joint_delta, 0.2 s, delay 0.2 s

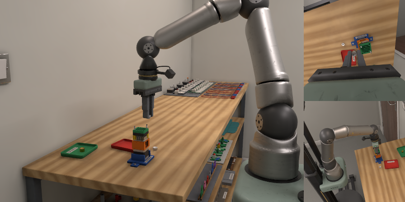R joints 63 20 77 115 -23 62 -147, 448 13 154, 1 0 -100, 17 99 0, 16. Torso joints 432. Camera 59 998 414, 35 -92 -20, -93 -36 0

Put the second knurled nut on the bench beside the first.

R514453364592544381757484
